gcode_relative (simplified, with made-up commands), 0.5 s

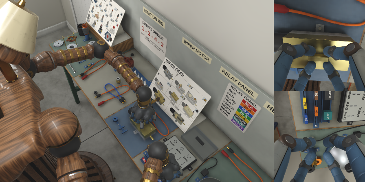R 427 -513 158, 19 -15 -97, 68 -70 24, 30, tips 0 -25 179, 25 0 179, 0 25 179, -25 0 179. L 534 -157 82, 0 2 -100, 74 -67 -1, 32, tips 0 26 178, 25 1 178, -1 -26 178, -26 -1 178. Base. Camera 76 -760 1338, 35 51 -78, 81 -58 -1

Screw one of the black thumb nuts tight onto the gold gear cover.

T1 G91 G1 X0.1 Y-0.4 Z-0.3 A0.0 B0.0 C0.0 S30.2
T2 G91 G1 X-5.8 Y23.1 Z33.2 A-1.5 B-2.4 C-7.3 S36.2
T2 M100 (thumb) 0.0 1.1 0.1
T2 M100 (index) 2.1 -0.5 0.1
T2 M100 (middle) 1.3 -2.3 -0.1
T2 M100 (ring) -1.1 0.7 -0.1
